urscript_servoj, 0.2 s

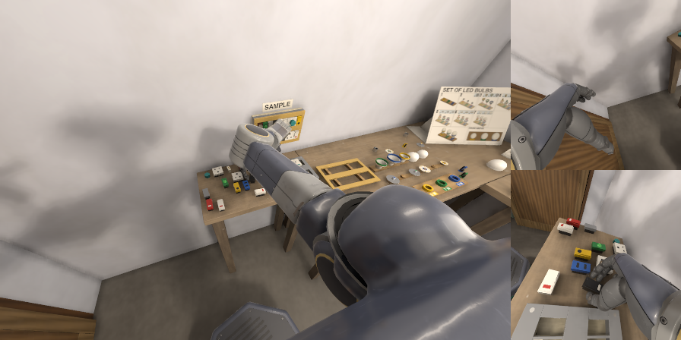R joints 7 87 115 49 -75 -96 -111, 539 -334 26, -20 13 -97, 54 84 0, 29, tips 15 25 124, 23 69 126, 6 69 126, -10 40 66, -22 39 59. L joints 83 93 -46 114 92 -97 32, 390 322 314, 0 0 -100, -100 0 0, 96, tips 15 12 123, 21 -106 124, 4 -106 125, -13 -107 122, -28 -104 102. Torso joints 521. Base. Head -35 45. Camera 101 -46 586, 58 -40 -70, -57 -82 0
servoj([0.1202, 1.5200, 2.0069, 0.8559, -1.3098, -1.6707, -1.9341]) # right
rq_move(179) # right
set_thumb([0.015, 0.025, 0.124]) # right
set_index([0.023, 0.069, 0.126]) # right
set_middle([0.006, 0.069, 0.126]) # right
set_ring([-0.010, 0.040, 0.066]) # right
set_little([-0.022, 0.039, 0.059]) # right
servoj([1.4490, 1.6313, -0.7999, 1.9889, 1.6023, -1.6999, 0.5530]) # left
rq_move(0) # left
set_thumb([0.015, 0.012, 0.123]) # left
set_index([0.021, -0.106, 0.124]) # left
set_middle([0.004, -0.106, 0.125]) # left
set_ring([-0.013, -0.107, 0.122]) # left
set_little([-0.028, -0.104, 0.102]) # left
set_torso([0.521])
set_base([0.000, 0.000, 0.0000])
set_head([-0.6038, 0.7780])

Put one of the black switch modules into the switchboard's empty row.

servoj([0.1200, 1.5206, 2.0066, 0.8567, -1.3097, -1.6701, -1.9348]) # right
rq_move(194) # right
set_thumb([0.015, 0.030, 0.124]) # right
set_index([0.023, 0.064, 0.125]) # right
set_middle([0.006, 0.063, 0.126]) # right
set_little([-0.021, 0.038, 0.059]) # right
set_base([0.000, 0.000, 0.0001])
